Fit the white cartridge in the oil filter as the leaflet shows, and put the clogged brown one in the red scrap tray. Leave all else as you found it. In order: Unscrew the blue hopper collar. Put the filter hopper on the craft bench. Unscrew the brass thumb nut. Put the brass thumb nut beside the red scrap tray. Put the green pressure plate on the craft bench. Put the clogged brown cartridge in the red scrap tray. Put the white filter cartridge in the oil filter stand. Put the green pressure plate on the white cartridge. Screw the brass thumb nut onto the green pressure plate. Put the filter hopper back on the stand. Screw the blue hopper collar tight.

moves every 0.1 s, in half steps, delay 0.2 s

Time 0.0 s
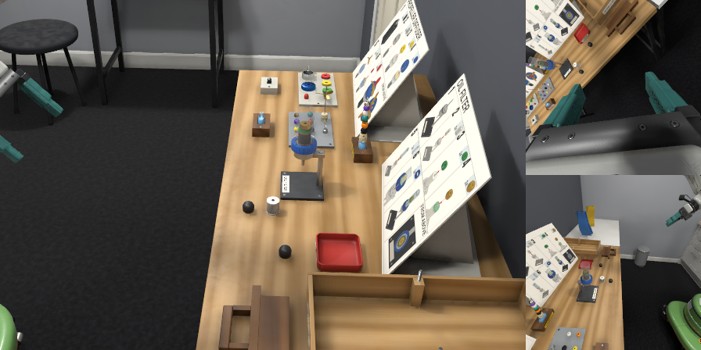C534 R411634473569573495455537419094e437557511

hold
B502500500
B508500500
B515500500
B521500500
B527500500
B532500500
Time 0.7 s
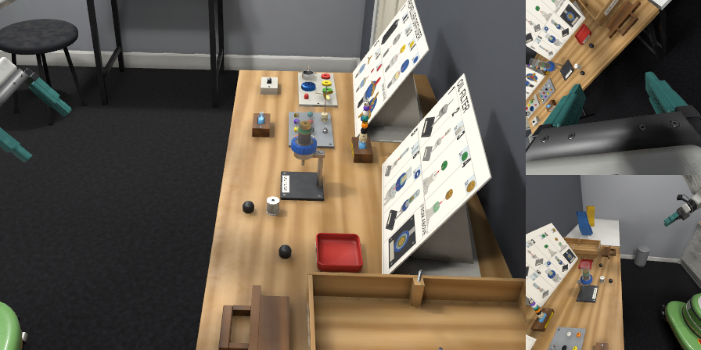C534 R417634474569573495455538419094e443557512

B535500501
B536500501
B536500500
B535500500
B531500500
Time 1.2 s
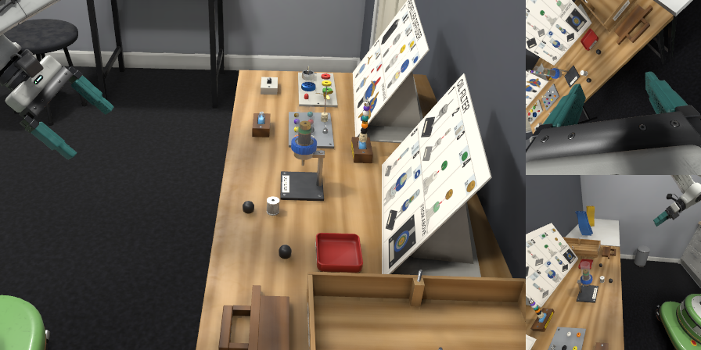C534 R436634477569573496455538419094e462557515

B526500500
B520500500
B513500500
B506500500
hold
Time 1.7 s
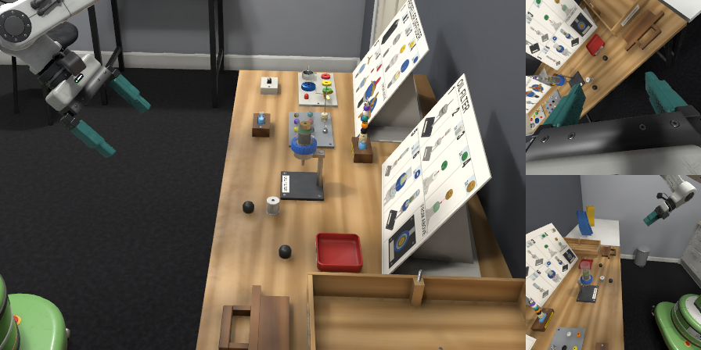C534 R448634478569573496455537419094e474557517

hold
hold
R514500504496496501478
R533500509493492504500
R560504520491488502500
R584508530491486502500
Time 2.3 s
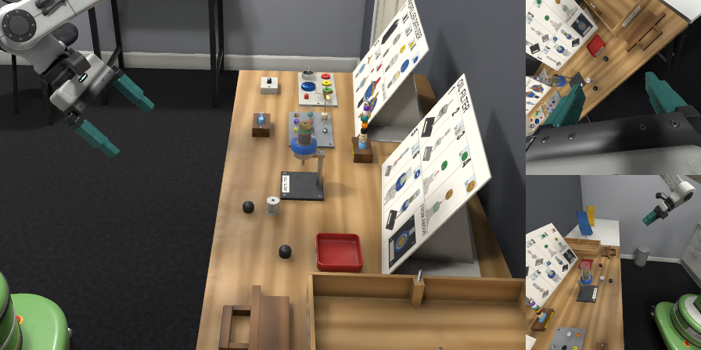C534 R451634479568573496456536417094e476557521

R595514541490484500500
R597520550489482499500e507500613
R590530556488482494500e503506598
R583536564487480493500
R574542571487480493500
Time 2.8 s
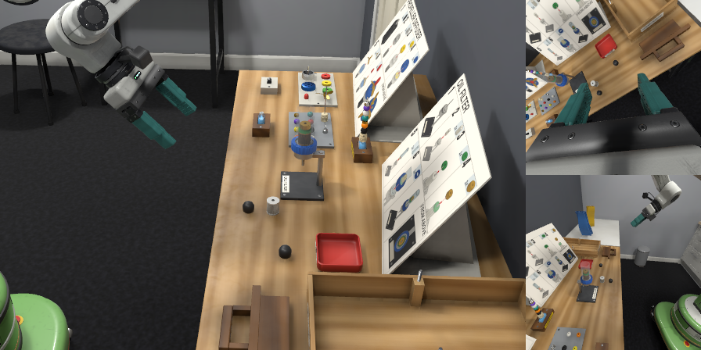C534 R473638489568573499469528409072e479557549

R566548575487482490500
R554554579489484486500
R546558581487484485500
R537560583489484483500
R530562587489484483500
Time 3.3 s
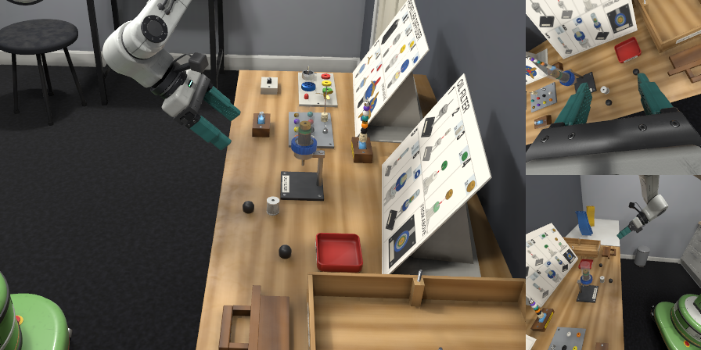C534 R491651508575566503487519403072e478567570

R522562588489486480500
R518562589489488480500
R512562588491490479500e481554552
R510562588492490481500e476558556
R508560586492492484500e452570583
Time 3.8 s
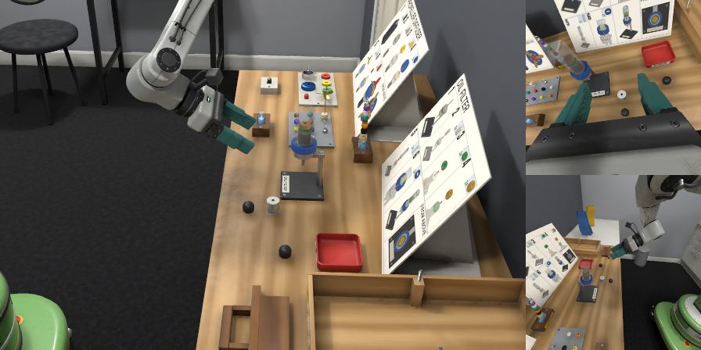C534 R498668531584554507502510400072e473582586

R505556581491494486500e424582606
R502540563491498489500e422566592
R503524539494500492500e441540564
R502512519496502495500e467520532
Re486506514
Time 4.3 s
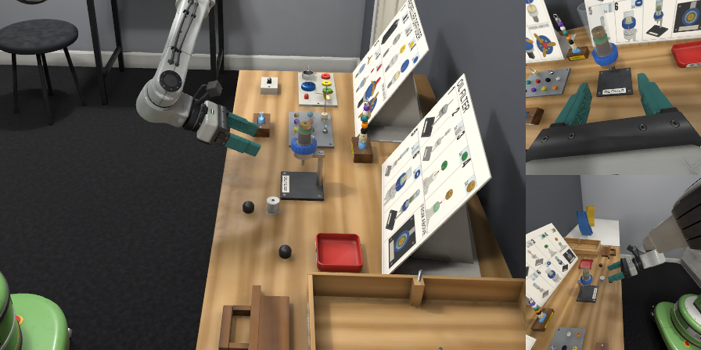C534 R500681551590543507508501400072e458598607

hold
R499500498
R500500500
R511506501e488512510
R528510503499500498500e479522515
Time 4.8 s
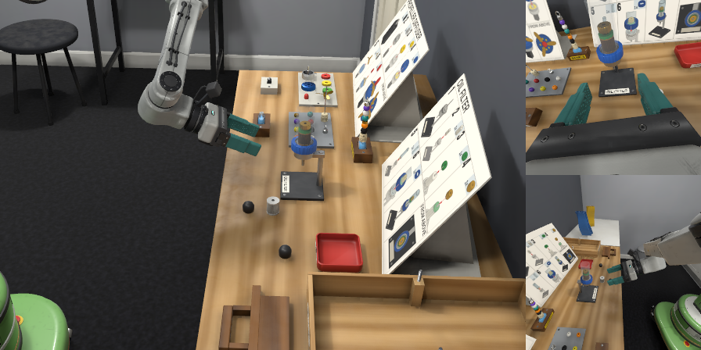C534 R500682552591542506507500400072e456599609

R555514504501500494500e489522506
R578512506501500492500e508512488
R590508506501500489500
R589504508500500490491
R568502507501500494500
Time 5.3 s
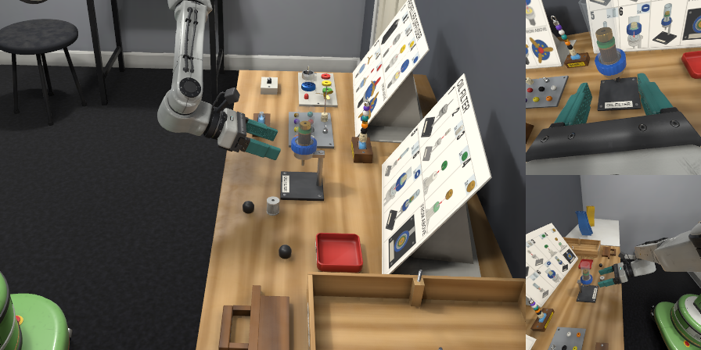C534 R516685554593537507507500400072e456603609

R542500504
R518498506
R513498510
R546498512
R582498508
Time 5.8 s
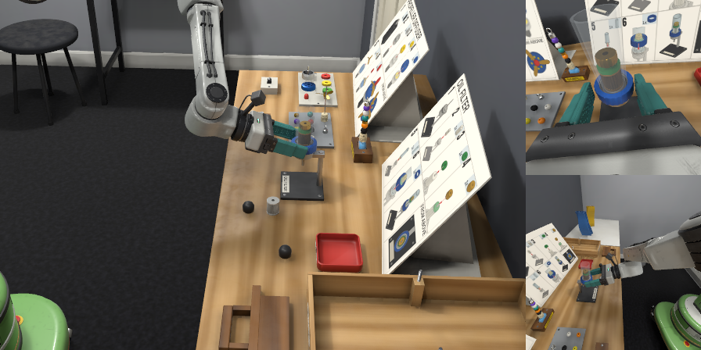C534 R527686555594534506507500400064e457602607

R568498498
R521498491
R457498486
R417500487
R432500499
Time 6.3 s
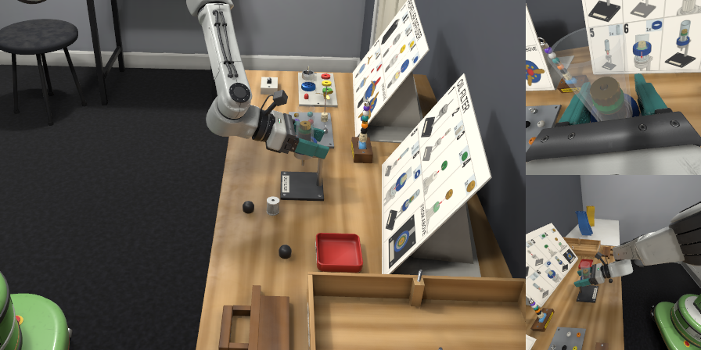C534 R535685555594534507508501400064e460602604

R479500515e493492511
R541500516
R580500510
R568498498
R521498491
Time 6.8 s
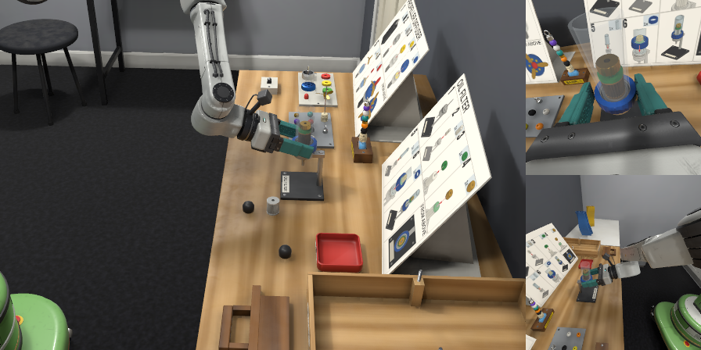C534 R535686555594534506506500400064e460602604

R457498486
R417500487
R432500499
R480500514e473514524
R541500516e486512511
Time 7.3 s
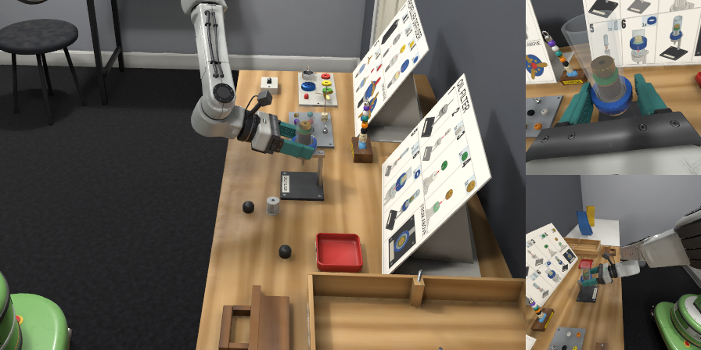C534 R527685554594534507507500400063e458603606

R579500511e506504492
R567498500
R522498489500498500500
R459498484
R417500487
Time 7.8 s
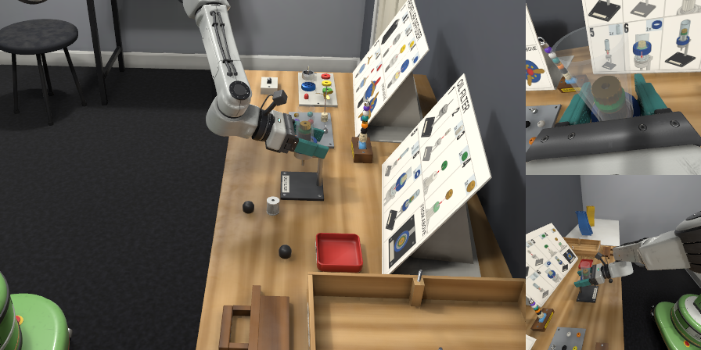C534 R538685555594534507507500400064e459605605

R432500499
R480500514
R541500518
R580500510
R568498498
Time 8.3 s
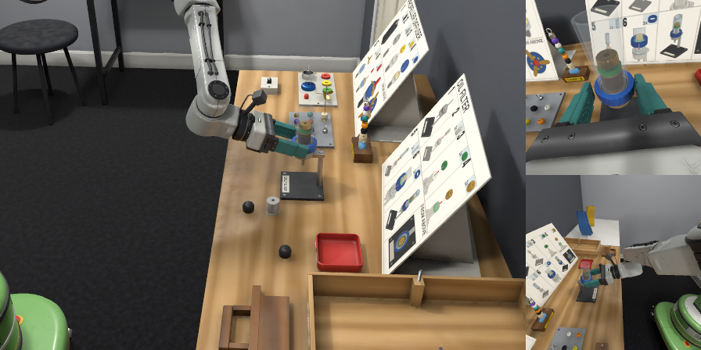C534 R530686555594534506507500400064e455605608

R522498489
R457498486
R417500487e482502520
R432500499e482500520
R480498514
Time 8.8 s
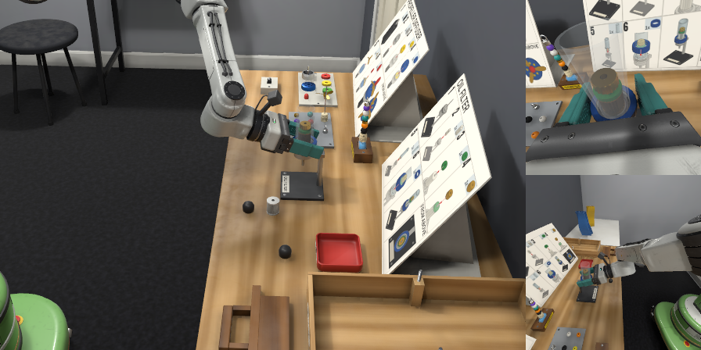C534 R530686554594535507507500400063e456605607

R542500517
R581500511
R568498498
R521498491
R457498486
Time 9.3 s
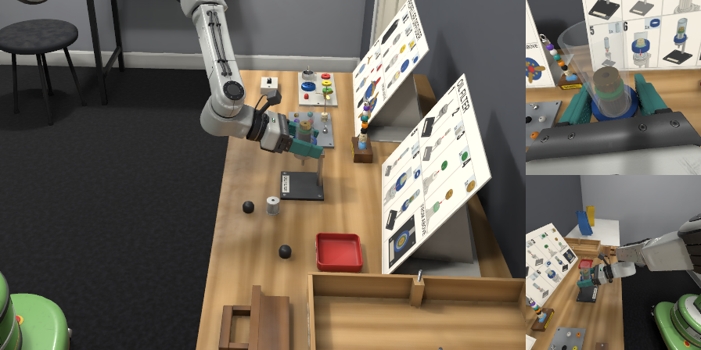C534 R538686555594534507507500400063e458604605

R419500486
R433500488
R472500494
hold
hold
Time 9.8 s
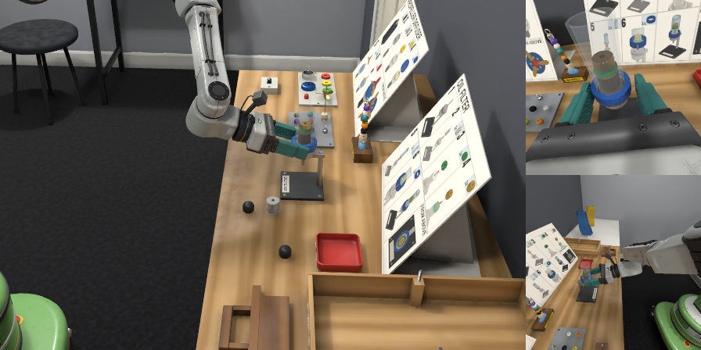C534 R527685554594534507508500400064e455606608

hold
R498500507
R504500515
R545500517
R583500510
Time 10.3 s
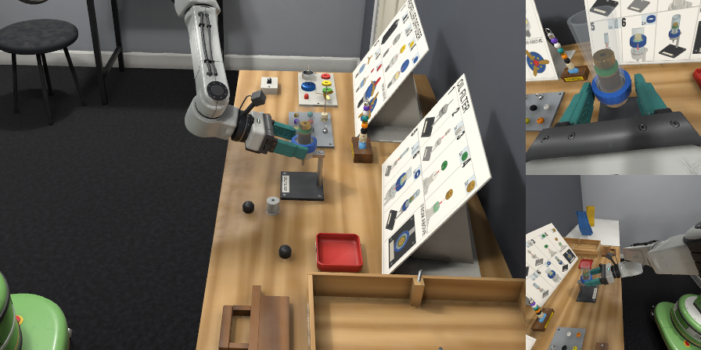C534 R527685555594534507507500400063e455605609

R568500498
R520498489
R456498484e498500501
R420498488e483504517
R433498498
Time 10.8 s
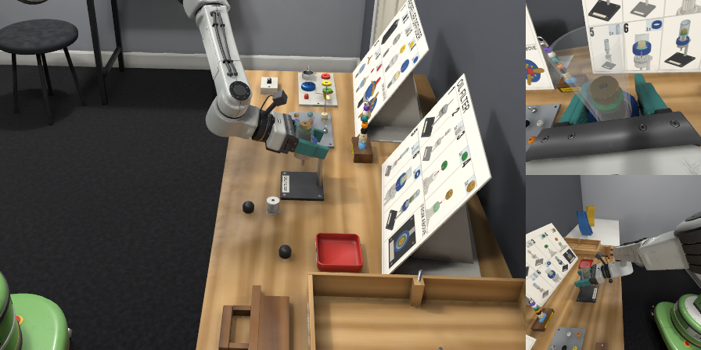C534 R535686555594534507508500400064e458605606

R479500515
R542500517
R581500511
R567500497
R521498491
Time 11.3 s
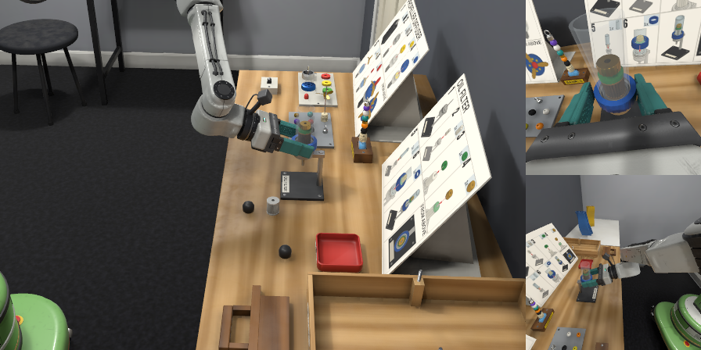C534 R535686555594535506506500400064e457604606

R457498486
R419498486
R432500499
R480500514
R542500517
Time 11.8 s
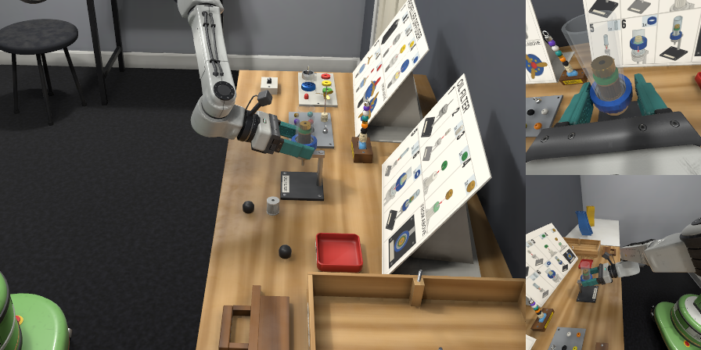C534 R527685554594535507507500400063e455605608

R580500510e527488476
R566498498e527492473
R521498491e514496486
R459498484
R419500486
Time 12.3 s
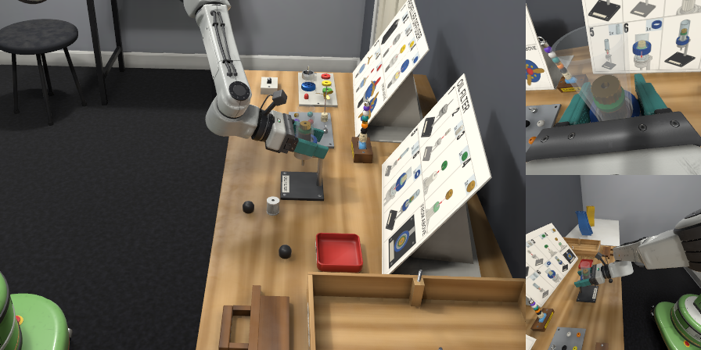C534 R538685555594534507507500400064e459604605

R432500499
R479500515
R542500517
R580500510
R567500497
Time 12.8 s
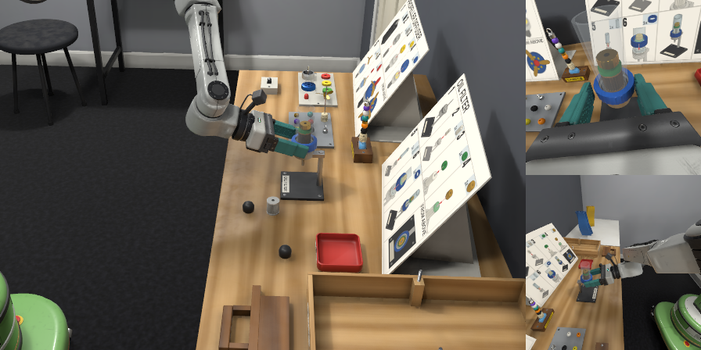C534 R530685555594534506507500400063e456604608

R522500489
R459498484
R419498489
R432498499
R476500515
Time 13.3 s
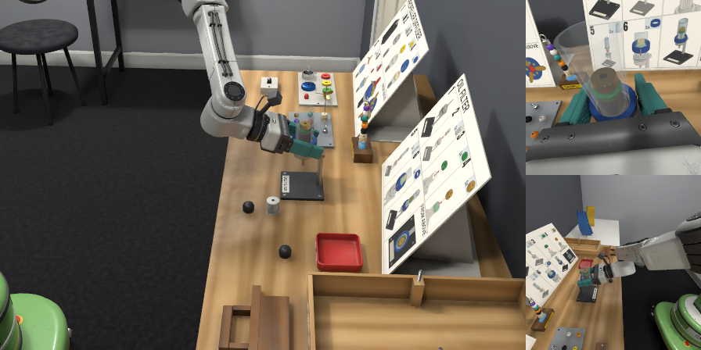C534 R530685554594535507507500400063e457605607

R518500516e504490499
R540500508
R533500499
R513500494
hold
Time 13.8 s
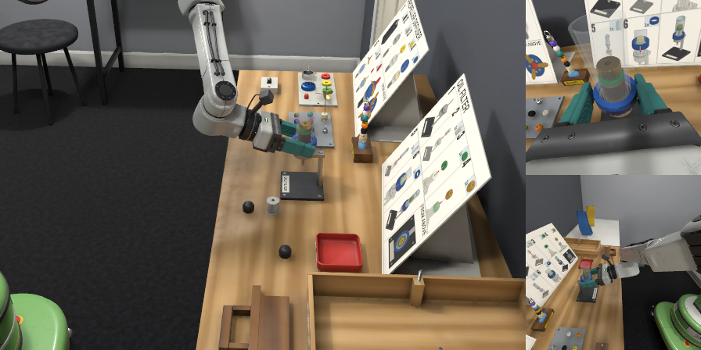C534 R532686555594534507507500400063e457604607

hold
R499498498
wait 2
R500500500
R500498500500498503507
R498492501499494508500
R500486503497488518500
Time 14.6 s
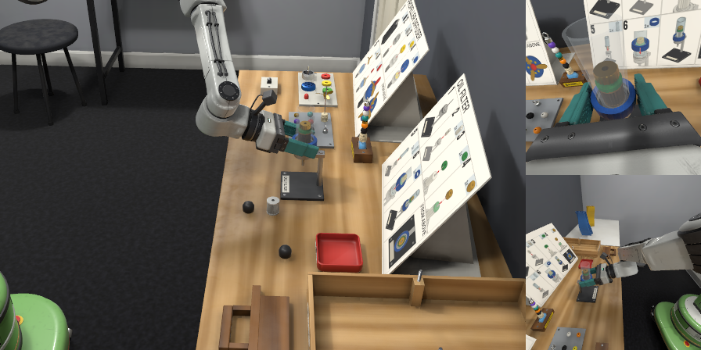C534 R532685555593535507508500400063e458604606

R498482504496482529500
R497482505493476539500
R494482505491472543500
R493482504488472546500
R493482501485472545500
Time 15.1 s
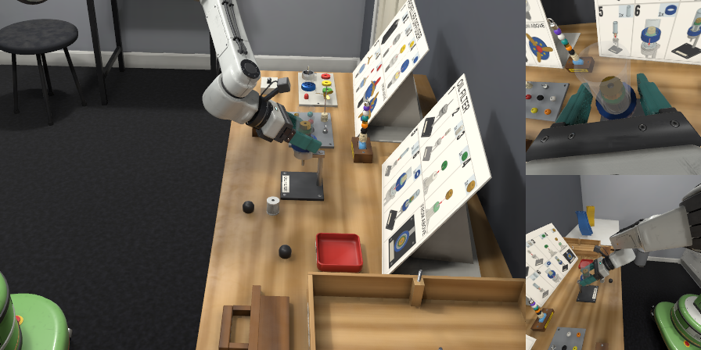C534 R531681556578559520526500403070e462592604

R493482501484472544488
R492482499482472541500
R493480498484476534500
R496482498486484524500
R499486498490490516500
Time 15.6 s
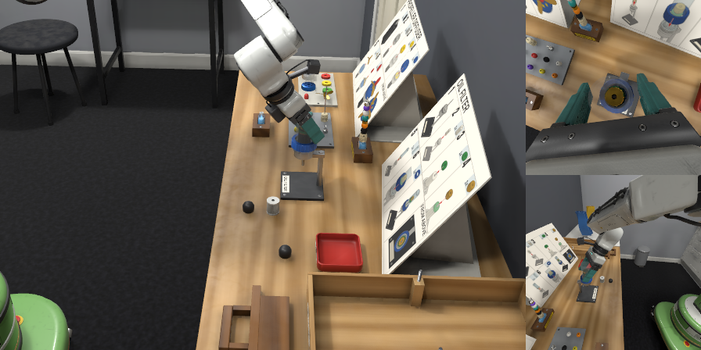C534 R529677556545586525548500412070e464583601

R498490501493492511500
R497494500497496505481
hold
hold
hold
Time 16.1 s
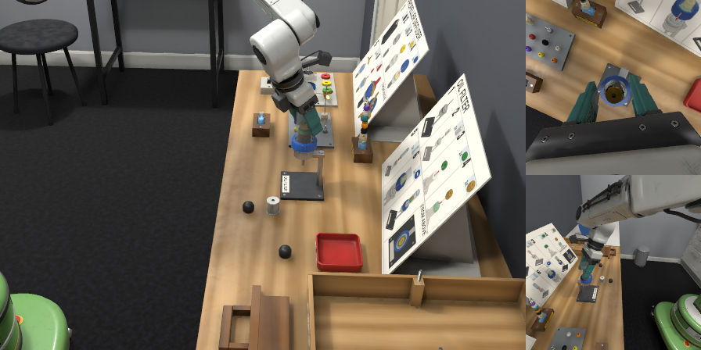C534 R529674556536591522553500415045e464583602

R500498500
R500498500500500500495
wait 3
R500500500e493526511
hold
Re482556520
Re480568519
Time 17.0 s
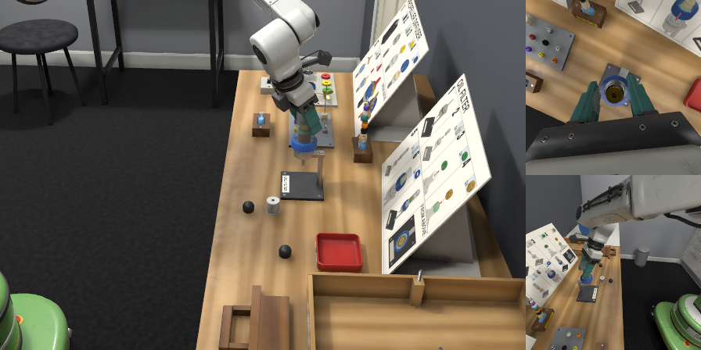C534 R529674556536591522553500415044e463586603

R498498501e481556515
R500490500e491530505
R500478500e495506504
R500464500e498488504
R500442500
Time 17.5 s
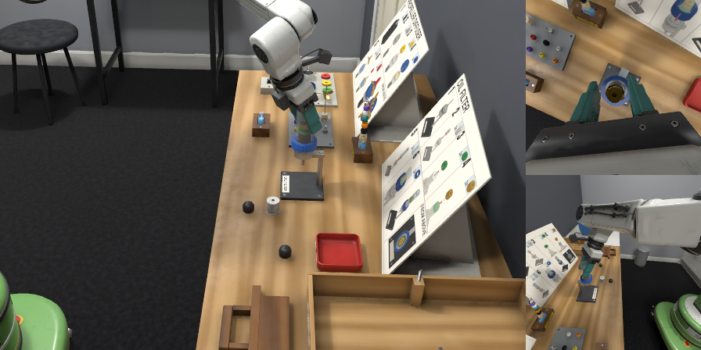C534 R529672556536591522553500415044e459597606

R500420500
R491418508500498500500
R478436521501496502500
R459474536501494502500e465494536
R444514551500490500500e444550548
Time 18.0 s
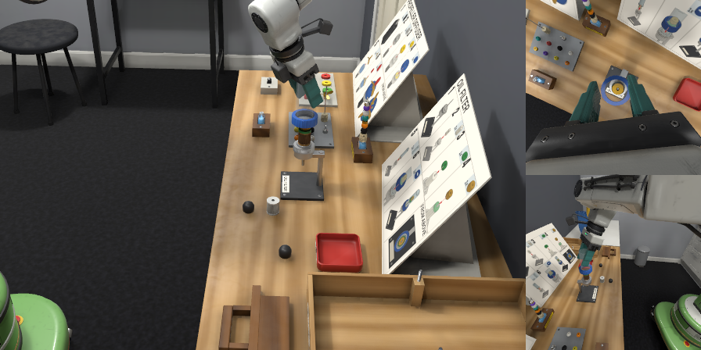C534 R527655558536590523554500416044e457588610

R436548557500488500500e432582550
R439566555500488500500
R444578548500486500500
R450586546500486500500
R456592538500488500500
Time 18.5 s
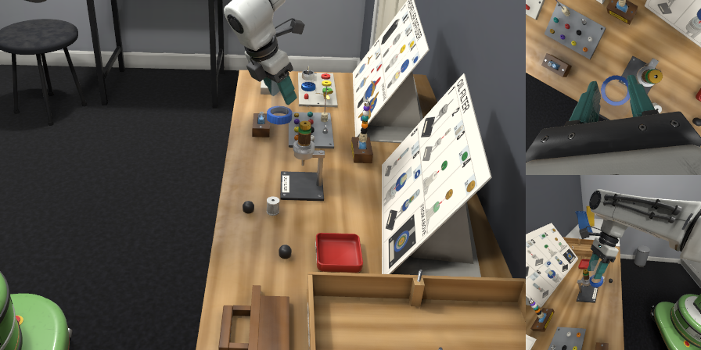C534 R512667572533590526563500422044e441602621

R464596532501488502500
R474598521500490500500
R486598511500494500500
R494586505
R497568500
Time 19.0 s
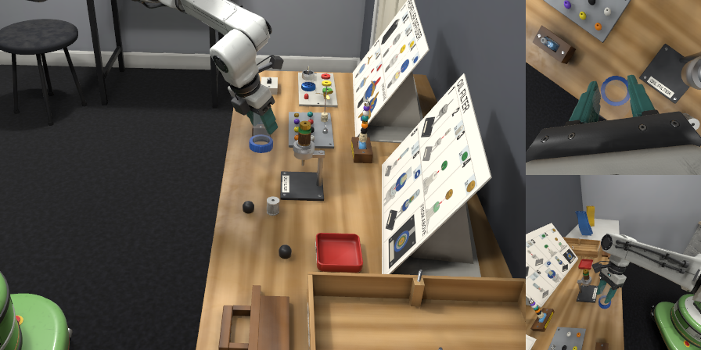C534 R504692579531591529570500428044e433616621

R497544500
R499526498
R500514500
hold
hold
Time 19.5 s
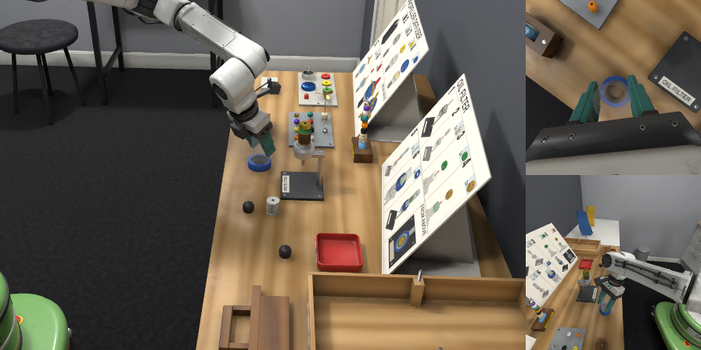C534 R503704579531590530570500428044e432622619

R500500500500500500510
R500500500500500500509
hold
hold
hold
hold
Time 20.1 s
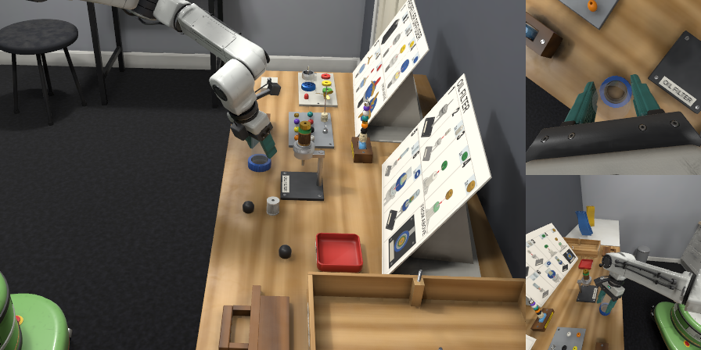C534 R503704579531590530570500428053e432622619

R500498500
R500486500
R500468500
R500438500498502501500
R502414499497504505500
R504400492492510509500
R507398487489516514500
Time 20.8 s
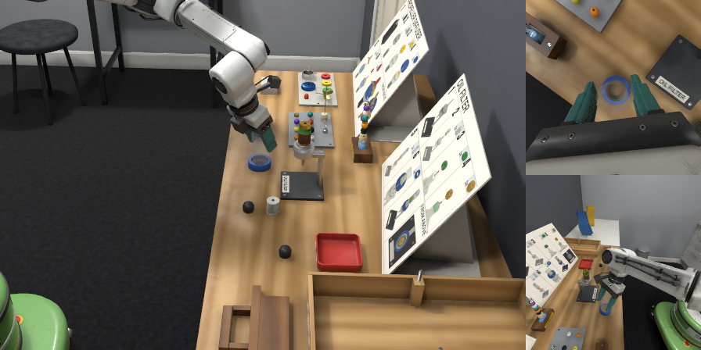C534 R503695579530591529569500428053e433616622

R516398479485520517500
R526402469485524520485
R537416457485526523500
R549432447485526523500
R562458437486524521500
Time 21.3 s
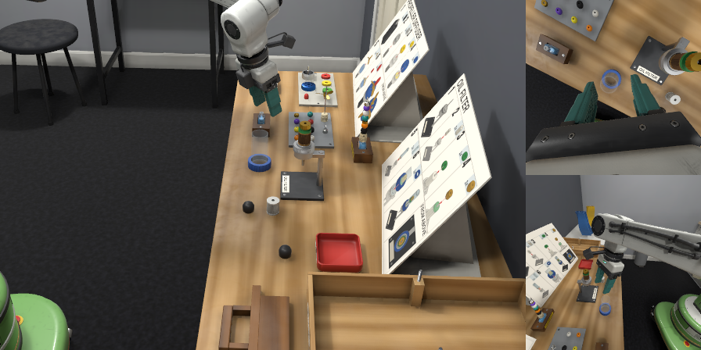C534 R508669574520597514556500417053e439601622

R567486430489522522500
R563520435491520520500
R552546447493516513500
R530556468496510508500e534524457
R511550488500504503490
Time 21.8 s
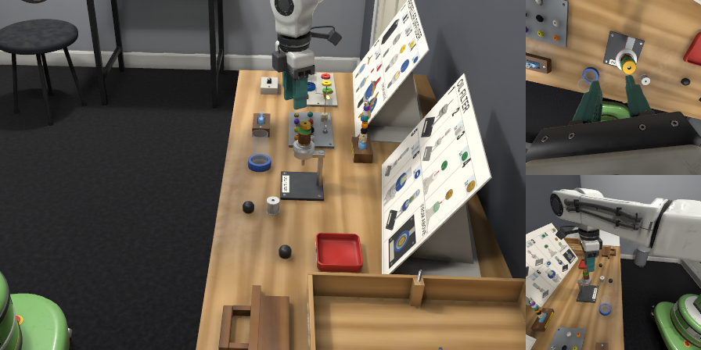C534 R523664557502600501538500407038e458602606

R502536499
R498522501499500498500
hold
hold
hold
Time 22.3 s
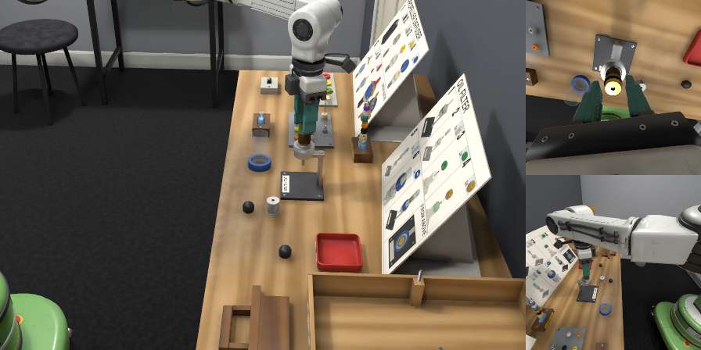C534 R526674555500600500534500406036e460606603

R500500500
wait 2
R498498504
R500498510
R517498515
R534498519
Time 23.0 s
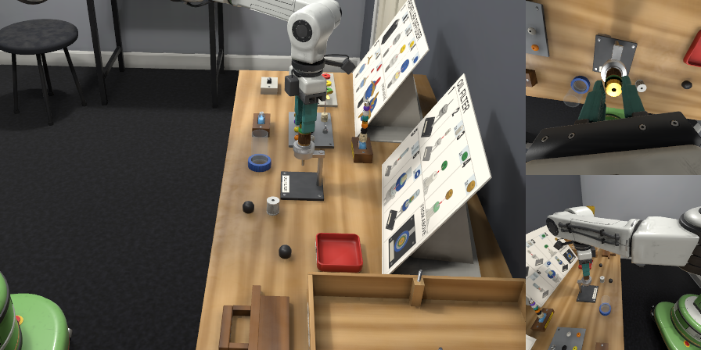C534 R526674555500600499534499406029e460606603

R532500508
R512500490
R468498470
R431498469e476500530
R438498484
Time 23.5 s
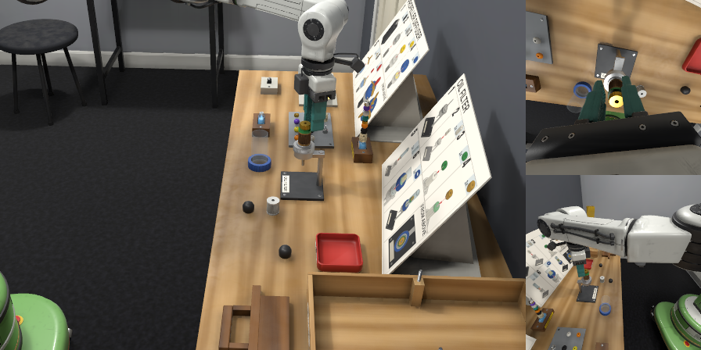C534 R531674555500600500535500406029e461606601

R475498507
R531500529
R568500530
R562500516
R523498494
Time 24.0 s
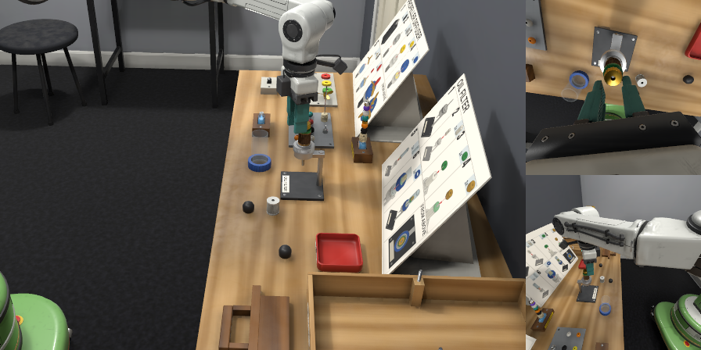C534 R526674555500600499534499406029e460606602

R469498474
R431498469e476498530
R438498484500500500500e474502529
R475498507e484500518
R531500529e506496495
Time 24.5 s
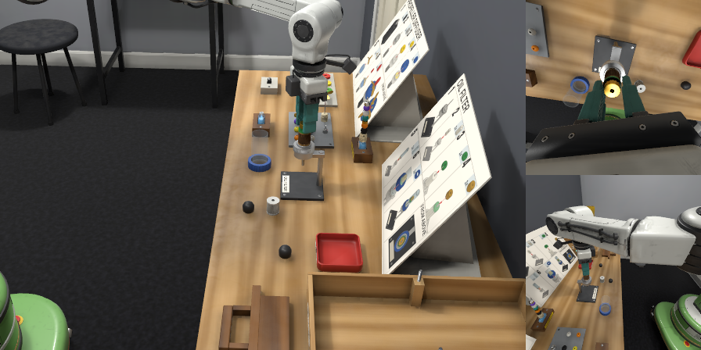C534 R523674553500600500534500406028e458606605

R568500530
R562500516
R523500494
R469498474
R431498469
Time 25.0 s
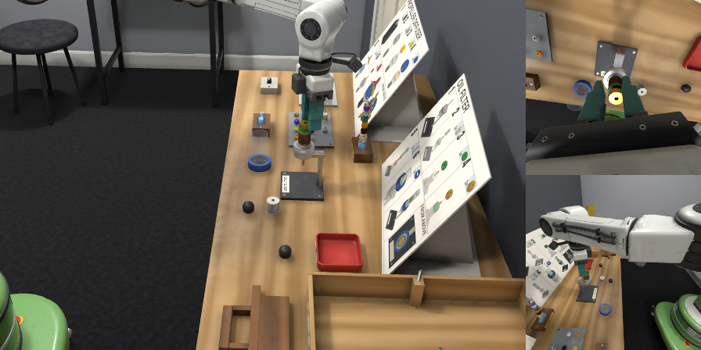C534 R531674556499600500535500406028e462606600

R438498484
R475500507e484498518
R531500529e508490494
R569498531e527492470
R562498516e530490468
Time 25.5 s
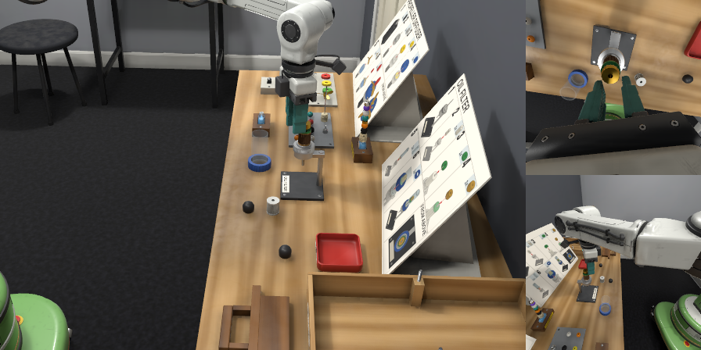C534 R522674554500600500534500406029e459606604

R523500494e518496480
R469498471e492502509
R431498469
R438498484
R475500507
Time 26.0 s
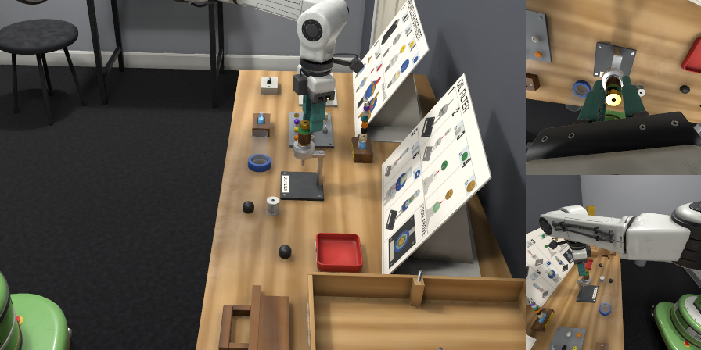C534 R527674554500600500535500406029e460606603

R531500529
R568498530
R561498518
R525498493
R469498471e494498508
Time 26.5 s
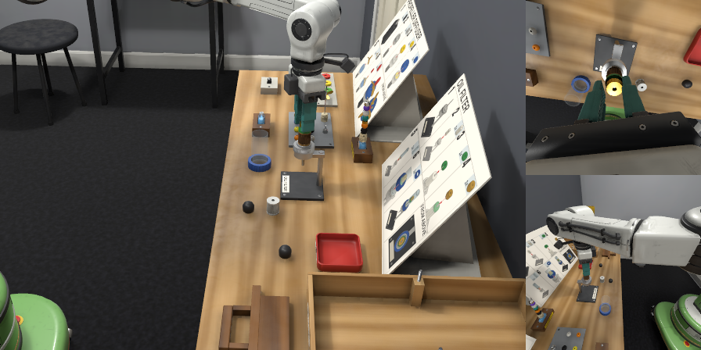C534 R530674556499600500534500406028e462606601

R429500467e476500530
R436500482
R475500507
R531498529
R568498532
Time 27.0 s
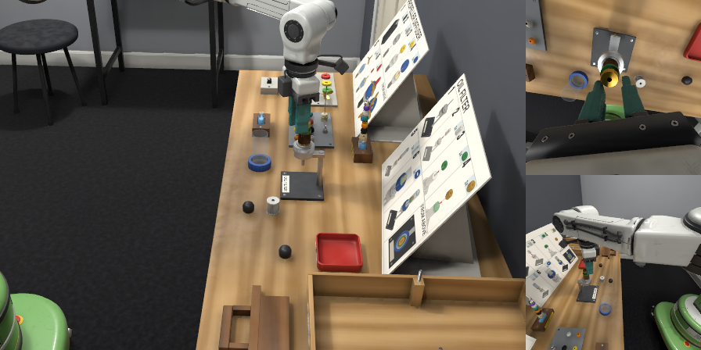C534 R521674553500600500534500406028e458606605

R558498527
R524500517
R504500507
hold
hold
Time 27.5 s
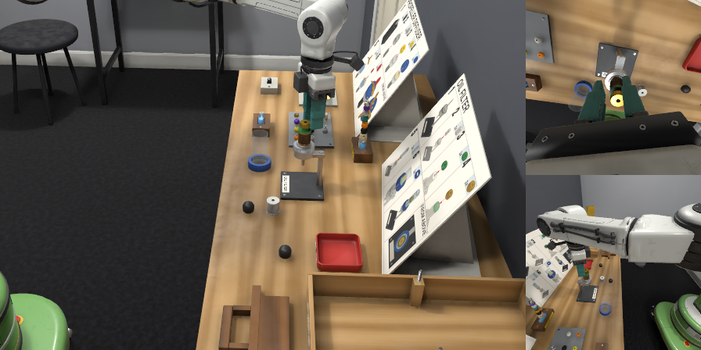C534 R531673557500600499535499406029e461606601

R504500492
R500500482
R468498470e495498507
R435498471e477498529
R442498486
